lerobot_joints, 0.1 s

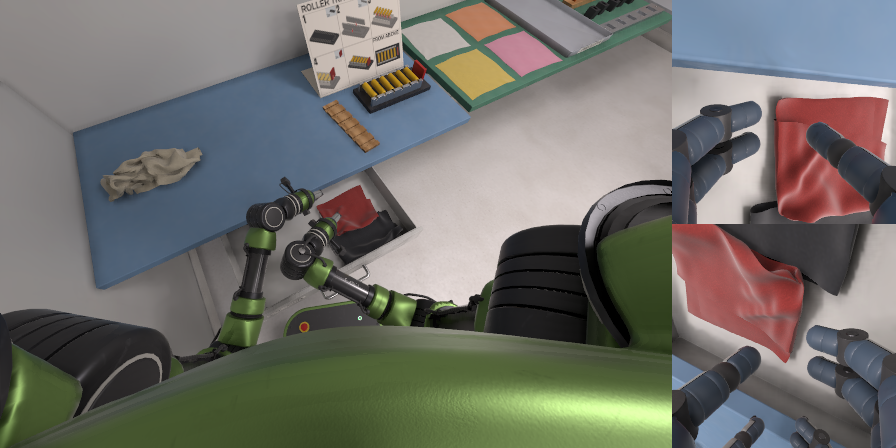R joints -56 -7 110 -70 -101 -83, 411 -33 804, 48 -18 -86, -52 73 -44, 30, tips 0 -24 146, 12 23 146, -12 23 147. L joints -18 -9 114 40 -54 112, 509 20 811, 47 -18 -87, 28 -90 34, 30, tips 0 24 146, 12 -23 147, -12 -23 147. Torso joints 561. Base. Head -9 66. Camera 91 -9 1544, 40 -6 -91, -15 -99 0
{"right_j1.pos": -56.3, "right_j2.pos": -6.9, "right_j3.pos": 109.7, "right_j4.pos": -69.7, "right_j5.pos": -101.0, "right_j6.pos": -83.3, "right_grip.pos": 24, "right_thumb_x.pos": 0.0, "right_thumb_y.pos": -24.2, "right_thumb_z.pos": 145.8, "right_index_x.pos": 11.5, "right_index_y.pos": 23.1, "right_index_z.pos": 146.4, "right_middle_x.pos": -11.5, "right_middle_y.pos": 22.7, "right_middle_z.pos": 146.8, "left_j1.pos": -17.8, "left_j2.pos": -9.0, "left_j3.pos": 114.4, "left_j4.pos": 39.8, "left_j5.pos": -54.2, "left_j6.pos": 111.8, "left_grip.pos": 24, "left_thumb_x.pos": 0.0, "left_thumb_y.pos": 23.7, "left_thumb_z.pos": 145.6, "left_index_x.pos": 11.5, "left_index_y.pos": -23.1, "left_index_z.pos": 146.9, "left_middle_x.pos": -11.5, "left_middle_y.pos": -23.1, "left_middle_z.pos": 146.9, "t1.pos": 561.2, "forward.pos": 0.0, "left.pos": 0.0, "turn_left.pos": 0.0, "pan.pos": -8.6, "tilt.pos": 65.8}

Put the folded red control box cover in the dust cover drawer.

{"right_j1.pos": -52.7, "right_j2.pos": -6.5, "right_j3.pos": 112.9, "right_j4.pos": -67.8, "right_j5.pos": -100.6, "right_j6.pos": -87.8, "right_grip.pos": 24, "right_thumb_x.pos": 0.0, "right_thumb_y.pos": -23.8, "right_thumb_z.pos": 145.7, "right_index_x.pos": 11.5, "right_index_y.pos": 23.4, "right_index_z.pos": 146.5, "right_middle_x.pos": -11.5, "right_middle_y.pos": 22.3, "right_middle_z.pos": 146.7, "left_j1.pos": -15.4, "left_j2.pos": -8.9, "left_j3.pos": 119.4, "left_j4.pos": 37.8, "left_j5.pos": -59.9, "left_j6.pos": 116.1, "left_grip.pos": 24, "left_thumb_x.pos": 0.0, "left_thumb_y.pos": 23.9, "left_thumb_z.pos": 145.6, "left_index_x.pos": 11.5, "left_index_y.pos": -23.4, "left_index_z.pos": 146.8, "left_middle_x.pos": -11.5, "left_middle_y.pos": -23.2, "left_middle_z.pos": 146.9, "t1.pos": 561.2, "forward.pos": -0.2, "left.pos": 0.1, "turn_left.pos": 0.0, "pan.pos": -8.5, "tilt.pos": 65.8}
